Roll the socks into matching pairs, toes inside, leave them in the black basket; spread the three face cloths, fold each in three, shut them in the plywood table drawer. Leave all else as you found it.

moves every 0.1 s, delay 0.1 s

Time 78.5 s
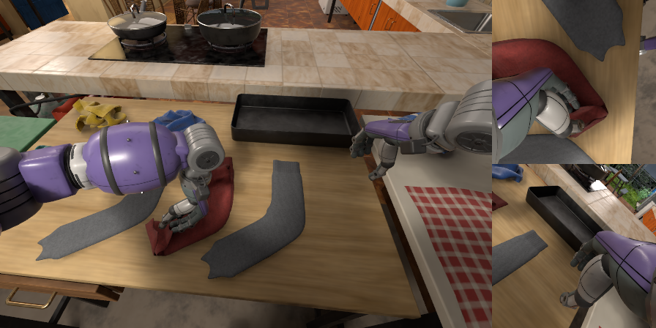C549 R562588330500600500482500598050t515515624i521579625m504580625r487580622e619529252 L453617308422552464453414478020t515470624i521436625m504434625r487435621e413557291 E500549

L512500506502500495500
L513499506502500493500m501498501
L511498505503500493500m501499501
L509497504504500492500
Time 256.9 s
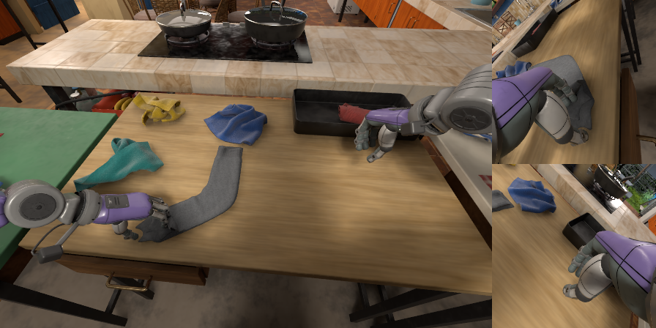C549 R566588339500600500480500598022t515528624i521565625m504565625r487566622e617531256 L439622308504600503412505452053t515487624i521420625m504419625r487420622e374539248 E500549

L502503501t500495500i500505500m500505500r500506500
L502502501t500495500i500505500m500505500r500506500
L502502501i500505500m500505500r500506500
L502502501t500495500i500505500m500505500r500506500
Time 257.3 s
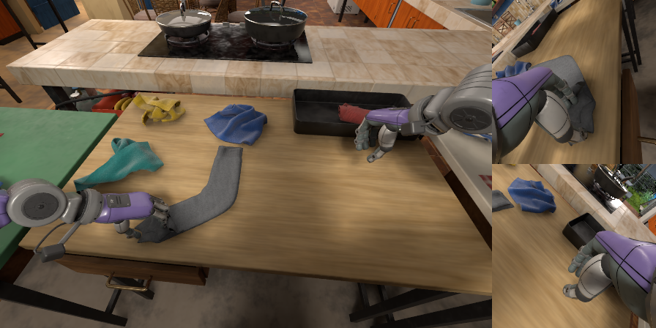C549 R566588339500600500480500598022t515528624i521565625m504565625r487566622e617531256 L439622308504600503412505452043t515483624i521425625m504426625r487427622e374539249 E500549

L502502501t500495500i500505500m500505500r500506500
L502502501t500495500i500505500m500505500r500506500
L501503501t500495500i500505500m500505500r500506500
L501503501t500495500i500505500m500505500r500506500
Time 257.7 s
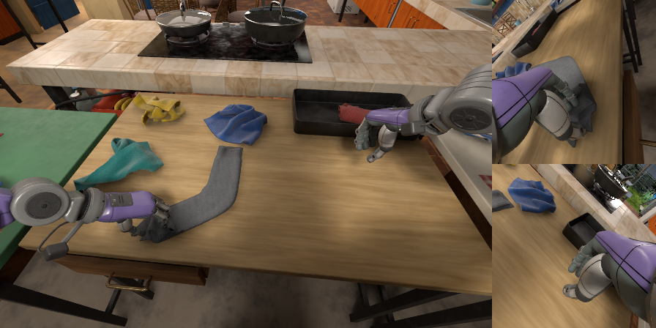C549 R566588339500600500480500598022t515528624i521565625m504565625r487566622e617531256 L441622309505600503412505452032t515478625i521431625m504431625r487435622e374539250 E500549

L501503500t500495500i500506500m500505500r500506500
L501502500t500494500i500506500m500505500r500506499
L501503500t500494500i500506500m500505500r500506499
L501503500t500494500i500506500m500505500r500506500
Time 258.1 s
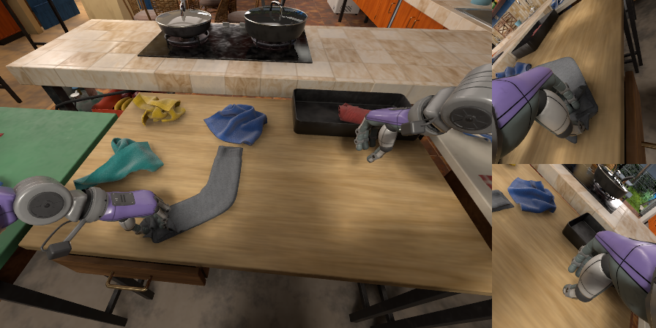C549 R566588339500600500480500598022t515528624i521565625m504565625r487566622e617531256 L441622310505600503412506452021t515472625i521436626m504437625r487442622e374539251 E500549

L501503500t500494499i500506499m500505500r501505500
L501503500t500494499i500507499m500505500r501505500
L501503501t500494500i500506500m500505500r500506500
L502503501i500505500m500505500
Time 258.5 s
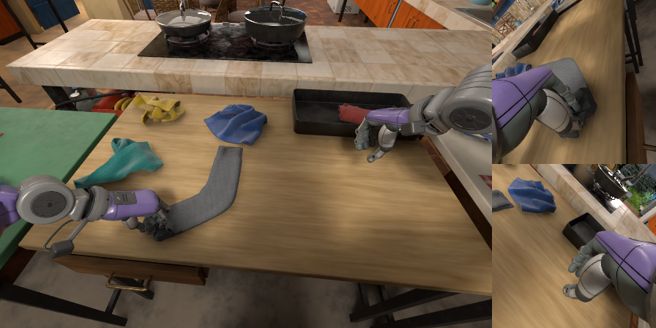C549 R566588339500600500480500598022t515528624i521565625m504565625r487566622e617531256 L442622310505600503412506452008t515466624i521443625m504443625r488449622e375539251 E500549

Lt500495500i500506500m500505500
L501503500t500492499i500507499m500505500
Lt500496499i500507498m500505500
L500502499
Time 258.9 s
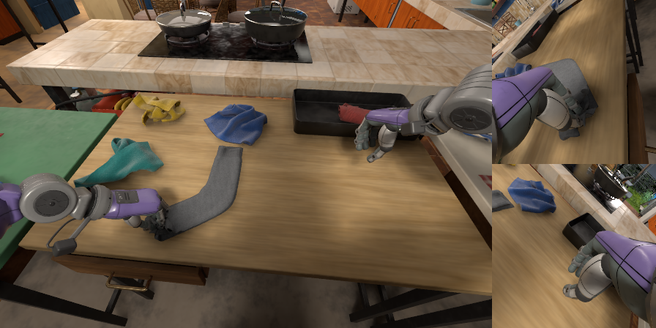C549 R566588339500600500480500598022t515528624i521565625m504565625r487566622e617531256 L443622311505600503412506452002t515465626i522448626m504447626r487453622e375540252 E500549

Lt501487497i499505498m500502499
Lt502480495i499506498m500504498
Lt503476493i499508497m500505497
Li499510496
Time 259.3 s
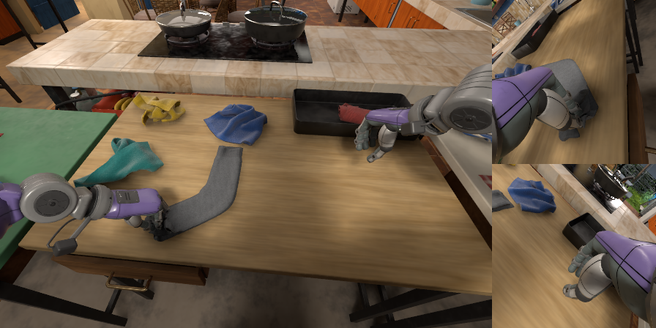C549 R566588339500600500480500598022t515528624i521565625m504565625r487566622e617531256 L443622310504600503412505452001t514466626i521451625m504448626r487453622e375540252 E500549

L500503500m501506497
hold
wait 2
L499497499498500502500
L498494499496500505500
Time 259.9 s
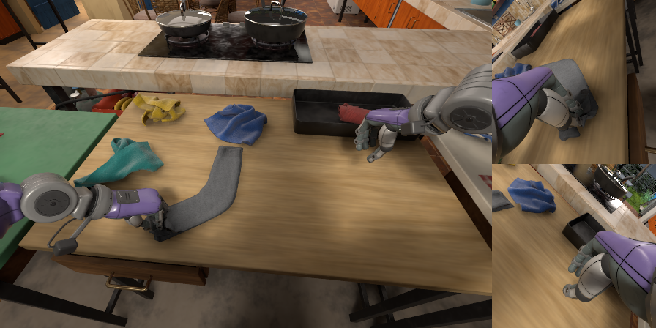C549 R566588339500600500480500598022t515528624i521565625m504565625r487566622e617531256 L443622310504600502412505452000t514464626i523451625m504449626r487453622e375540252 E500549

L499493500496500507500i497510496
L500492500496500508500
L501493500495500509500
L502494501494500509500t503479493
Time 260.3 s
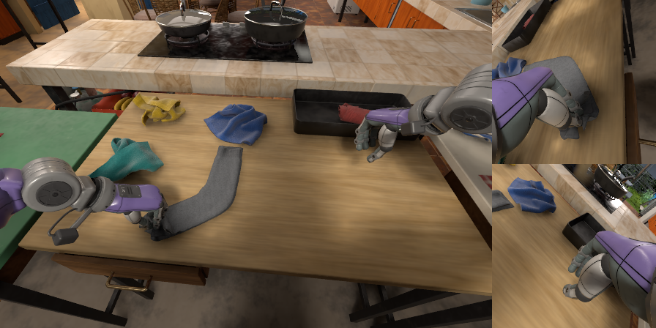C549 R566588339500600500480500598022t515528624i521565625m504565625r487566622e617531256 L442619310493600496412492452000t514463626i522451625m504449626r487453622e376538254 E500549

L502495502494500510500
L502496502495500511500
L502496501495500510500
L503497501495500510500
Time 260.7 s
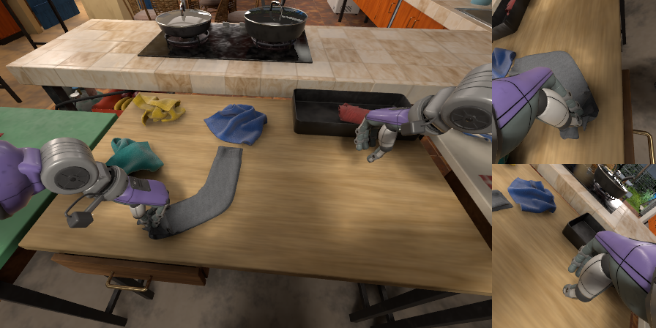C549 R566588339501600500480500598022t515528624i521565625m504565625r487566622e617531256 L443617310478597488415475454000t514463626i522451625m504449626r487453622e378538261 E500549

L504498502495500509500
L504499502495500508500
L503500502496500507500
L503500501497500506500
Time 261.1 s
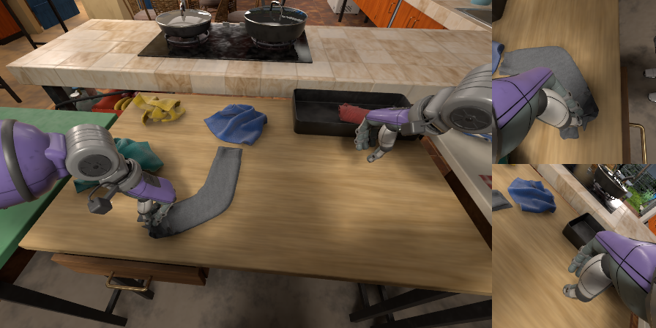C549 R566588339501600500480500598022t515528624i521565625m504565625r487566622e617531256 L444615311466592481419461456000t514463626i522451625m504449626r487453622e383537269 E500549

L502500501498500504500
hold
hold
hold
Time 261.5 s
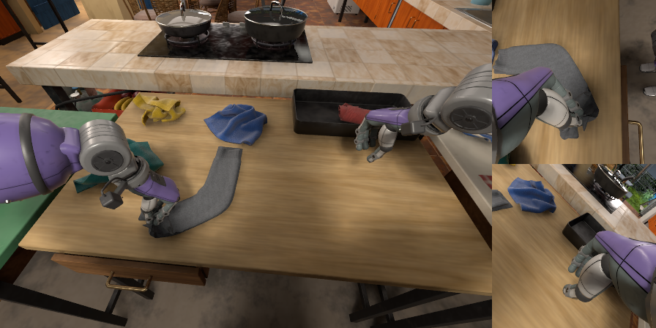C549 R566588339500600500480500598022t515528624i521565625m504565625r487566622e617531256 L444615311461590479421456457000t514463626i522451625m504449626r487453622e385537273 E500549

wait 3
L500499500499500501500
hold
L501498500499501502500
L501498500499501502500
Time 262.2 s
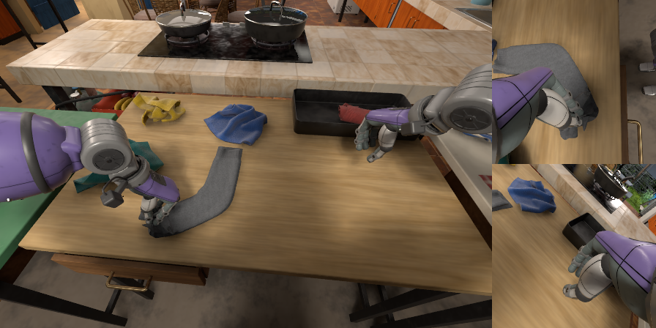C549 R566588339500600500480500598022t515528624i521565625m504565625r487566622e617531256 L444615311460589478422454457000t514463626i522451625m504449626r487453622e386537273 E500549

L501498501499500502500
L501499501499500502500
L502499501499500502500
L502499501499500503500e505496507
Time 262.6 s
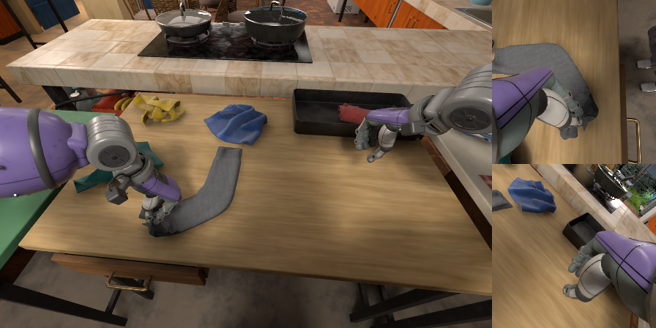C549 R566588339500600500480500598022t515528624i521565625m504565625r487566622e617531256 L445614311457587477423451459000t514463626i522451625m504449626r487453622e387537275 E500549

L502498501498500503500
L502498501498500503500
L502499501499500503500
L503500501499500503500
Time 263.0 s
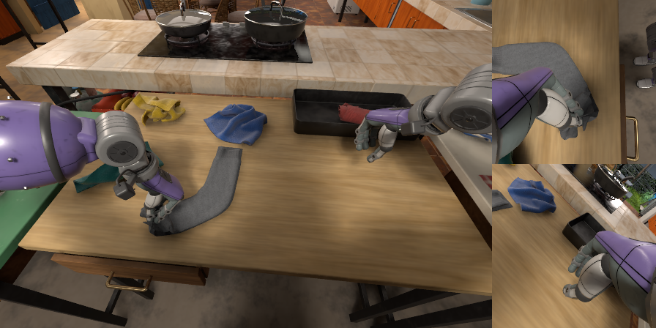C549 R566588339500600500480500598022t515528624i521565625m504565625r487566622e617531256 L445613311453585475425447460000t514463626i522451625m504449626r487453622e389536278 E500549

L503500501498500503500
L503499502498500503500
L503499502498500503500
L504500502499500503500
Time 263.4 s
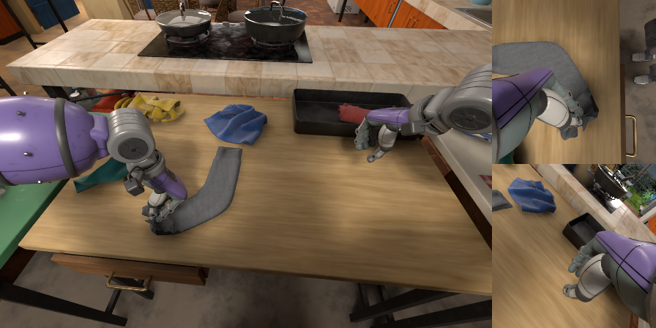C549 R566588339500600500480500598022t515528624i521565625m504565625r487566622e617531256 L446613312450582472428443461000t514463626i522451625m504449626r487453622e392536281 E500549

L504500502499500503500
L504500502498500503500
L505500502498500503500
L504500502498500503500
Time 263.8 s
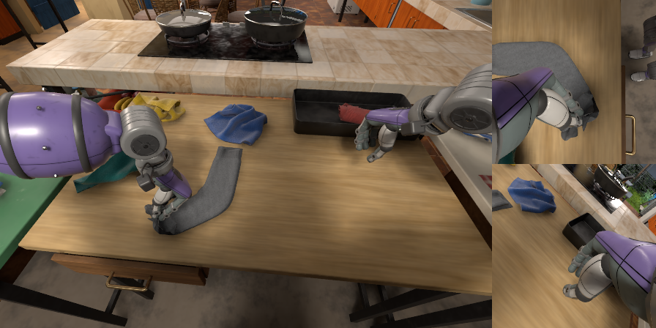C549 R566588339500600500480500598022t515528624i521565625m504565625r487566622e617531256 L448613313446579470431438463000t514463626i522451625m504449626r487453622e396536284 E500549

L505501503498500503500
L506501503499501503500
L508501504499501503500
L509501505498500503500
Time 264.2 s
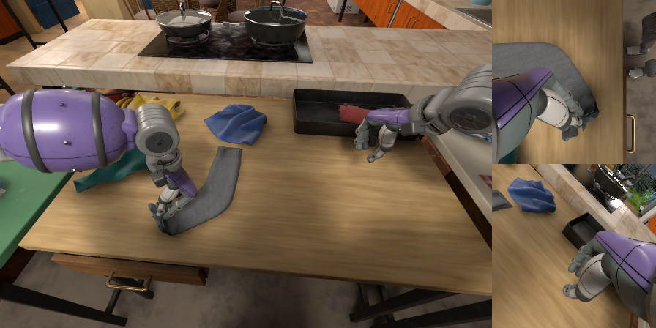C549 R566588339501600500480500598022t515528624i521565625m504565625r487566622e617531256 L451613314442575469434434465000t514463626i522451625m504449626r487453622e401536289 E500549

L510502505498500503500
L510503505499500503500
L510503505499500503500
L509503505499500502500
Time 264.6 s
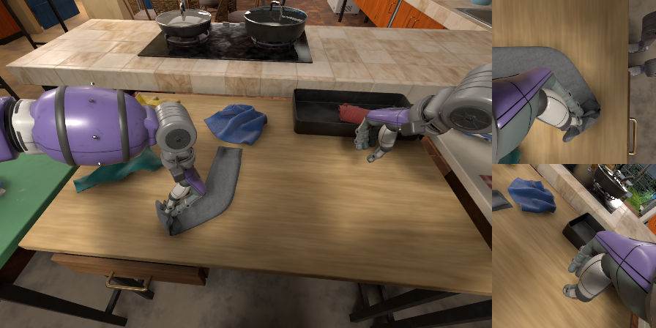C549 R566588339501600500480500598022t515528624i521565625m504565625r487566622e617531256 L454614316439572467437430466000t514463626i522451625m504449626r487453622e406537292 E500549

L508503505499500502500
L507503504
L506504503
L505504503
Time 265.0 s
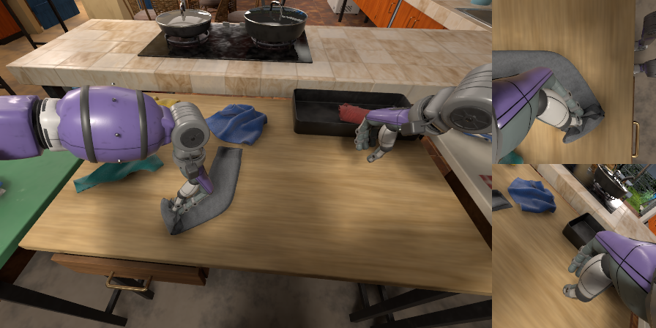C549 R566588339500600500480500598022t515528624i521565625m504565625r487566622e617531256 L458615318437570466438428467000t514463626i522451625m504449626r487453622e411538295 E500549

L505505503
L505505503
L505505502
L504505502e506500503
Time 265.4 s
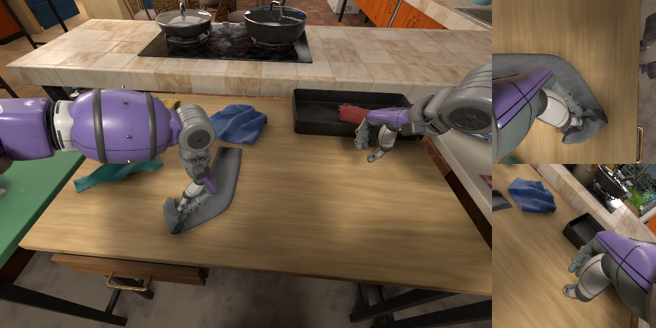C549 R566588339500600500480500598022t515528624i521565625m504565625r487566622e617531256 L460618319437570466438428467000t514463626i522451625m504449626r487453622e414540297 E500549

L504505502
L504504502
L502504502
L501502501
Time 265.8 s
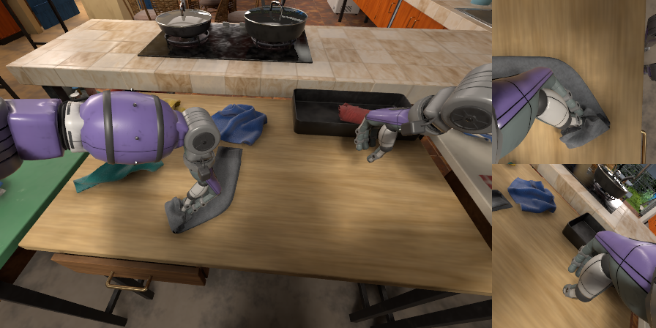C549 R566588339500600500480500598022t515528624i521565625m504565625r487566622e617531256 L462619320437570466438429467000t514463626i522451625m504449626r487453622e416540297 E500549

hold
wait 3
L501499501t503481494i498508497m500504498r500498500
L502499501t502491496i499499499m500498499r500493500
L502498501t502502498i499490500m500491499r500490500
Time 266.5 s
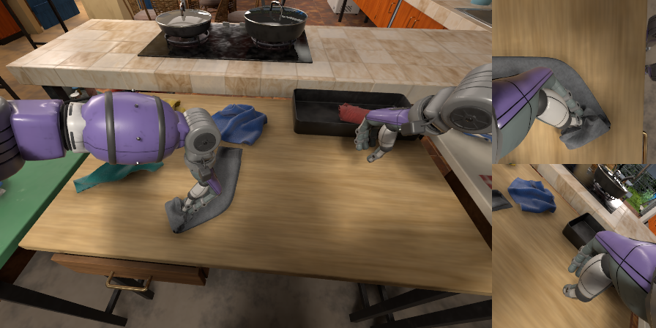C549 R566588339500600500480500598022t515528624i521565625m504565625r487566622e617531256 L462620320437570466438429467000t513463626i522451625m504449626r487453622e417541298 E500549

L502498501t502506499i500491500m500490500r500487500
L502498502t501507500i500487499m500491500
L502498502t500505500i500492500m500494500r500494500
Li500496500m500495500
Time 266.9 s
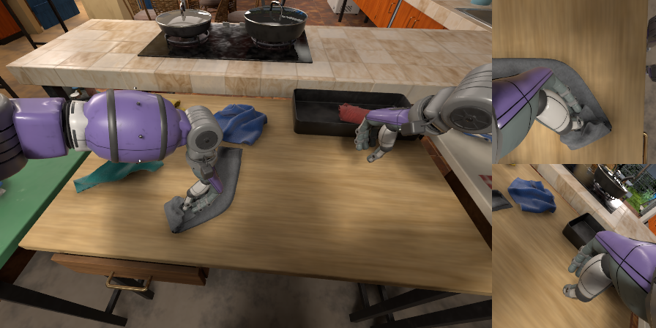C549 R566588339500600500480500598022t515528624i521565625m504565625r487566622e617531256 L463619321437570466438429467015t515468625i521439625m504438625r487439622e418540298 E500549

hold
Li500501500
Lm500499501
L501501500
L506500503501500498500
L512499506502500496500t500499500m500500501
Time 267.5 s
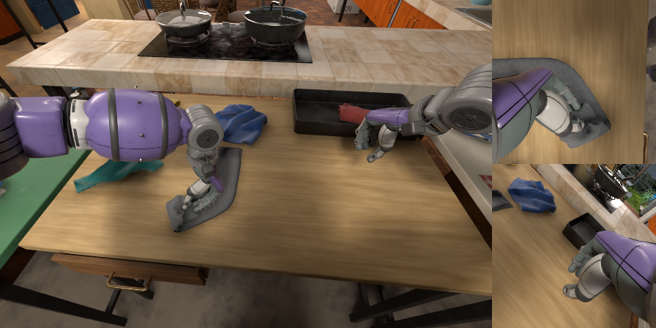C549 R566588339500600500480500598022t515528624i521565625m504565625r487566622e617531256 L463619321437570466438429467017t515469624i521438625m504436625r487437622e418540298 E500549

L513498507503500494500
L511498506503499493500
L506497504504499493500m500501499
L503495502504500493500
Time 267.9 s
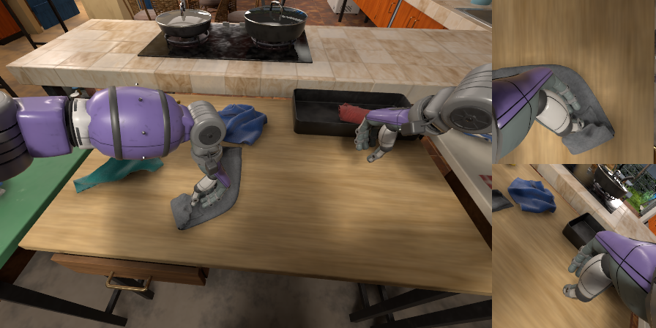C549 R566588339500600500480500598022t515528624i521565625m504565625r487566622e617531256 L469618324444577469432436463016t515468624i521438625m504436626r487437622e417541298 E500549

L501493500504500492500
L501492500505500491500
L501492500505500491500
L500491500505500491500
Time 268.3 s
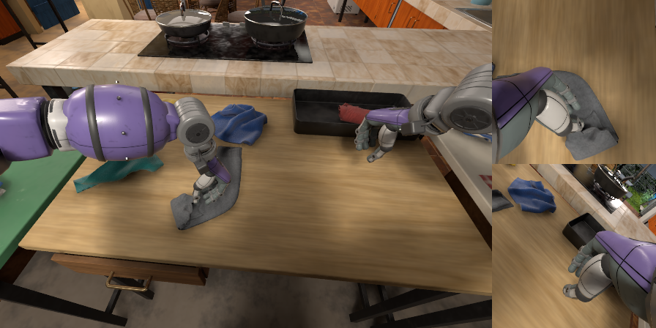C549 R566588339500600500480500598022t515528624i521565625m504565625r487566622e617531256 L470616325453584474426446460016t515468624i521438625m504437625r487437622e412540295 E500549

L500490500505500490500
L500490500505500490500e481496488
L499491500505500490500e482496488
L499492499505500490500
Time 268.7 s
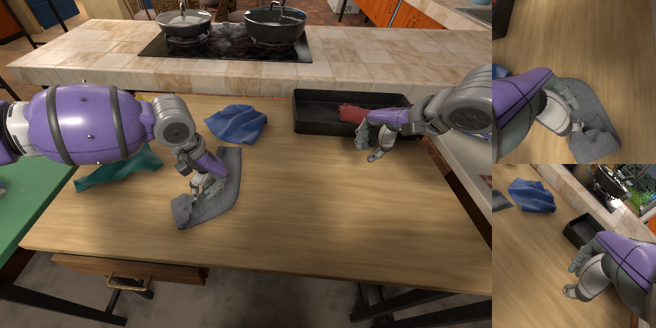C549 R566588339500600500480500598022t515528624i521565625m504565625r487566622e617531256 L471612325466592481419461456016t515468624i521438625m504437625r487437622e404539290 E500549

L498493499506500490500
L496494498506500490500
L495495497505500490500
L494495497505500490500
